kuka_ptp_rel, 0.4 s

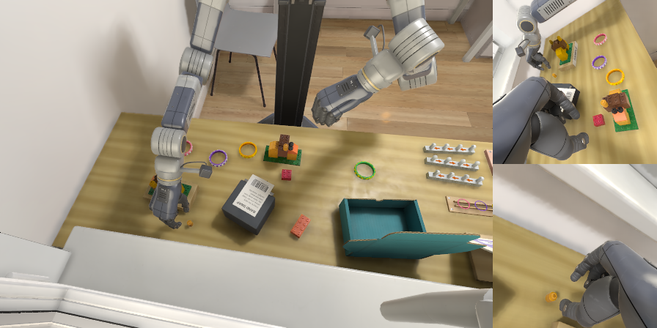R joints 22 47 -32 50 15 -56 18, 686 -275 841, 0 5 -100, 98 -21 -1, 17, tips 15 24 125, 15 68 126, 6 43 74, -10 40 66, -22 39 60. L joints 36 42 -48 106 66 -99 -29, 424 90 1005, -3 -3 -100, -29 96 -2, 11, tips 15 -28 125, 15 -65 126, 6 -44 74, -10 -40 66, -21 -39 59. Torso joints 617. Base. Camera 869 -10 1521, -48 -14 -87, -16 98 -7

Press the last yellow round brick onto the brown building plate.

R: PTP_REL {A1 -0.47, A2 -0.40, A3 0.01, A4 -1.46, A5 -0.27, A6 1.70, A7 0.15}
R: GRIP(16.7)
L: GRIP(11.3)
